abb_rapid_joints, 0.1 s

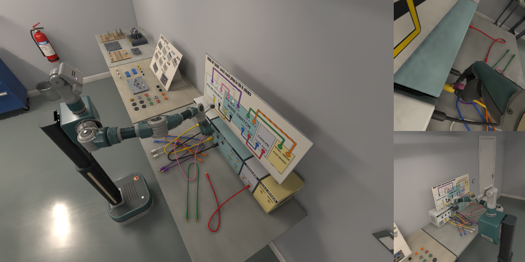R joints 94 20 -117 47 -100 78 -49, 744 -233 978, 28 16 -95, -6 -98 -19, 5, tips 10 33 124, 16 60 126, 6 46 62, -10 43 55, -22 42 50. Torso joints 741. Base. Camera 259 -932 1979, 31 57 -76, 88 -48 1
MoveAbsJ [94.5,19.7,-117.0,46.7,-99.5,77.5,-49.2], vmax, fine, tool0;
g_MoveTo 5.2;
Set_thumb [10.2,32.7,124.4];
Set_index [15.7,60.2,125.8];
Set_middle [6.2,45.7,62.2];
Set_ring [-10.1,43.2,55.5];
Set_little [-22.1,42.2,50.4];
Set_torso [740.9];
Set_base [0.0,0.0,0.0];

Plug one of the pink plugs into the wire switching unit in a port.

MoveAbsJ [94.0,18.9,-116.9,44.8,-99.3,77.4,-50.3], vmax, fine, tool0;
g_MoveTo 0.0;
Set_thumb [18.5,52.5,118.1];
Set_index [19.3,37.3,116.9];
Set_middle [6.1,45.7,61.6];
Set_ring [-10.2,43.9,54.9];
Set_little [-22.4,42.5,49.7];
Set_base [0.1,-0.1,0.0];
